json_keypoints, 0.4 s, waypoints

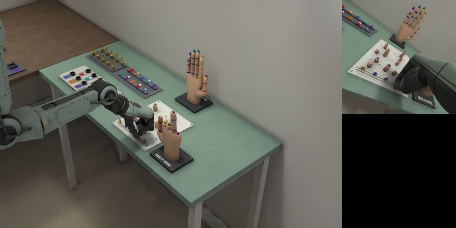R 480 127 30, 1 0 -100, 99 12 1, 0, tips 20 46 149, 22 64 151, 8 53 90, -14 48 80. Base. Camera 74 -1067 1066, 32 73 -60, 91 -41 0
{"arm": {"points": [479.3, 127.3, 150.1, 470.1, 126.2, 30.1, 490.0, 128.6, 30.2], "thumb": [19.8, 46.4, 149.4], "index": [22.1, 64.4, 150.9], "middle": [8.0, 52.7, 89.5], "ring": [-13.5, 48.3, 79.8]}, "base": [0.0, 0.0, 0.000]}

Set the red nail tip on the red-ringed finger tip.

{"arm": {"points": [479.8, 124.5, 179.7, 471.3, 123.7, 59.5, 491.2, 126.0, 59.8], "thumb": [20.4, 53.9, 146.2], "index": [23.2, 55.4, 147.8], "middle": [8.0, 52.2, 86.0], "ring": [-13.5, 48.3, 76.3]}}
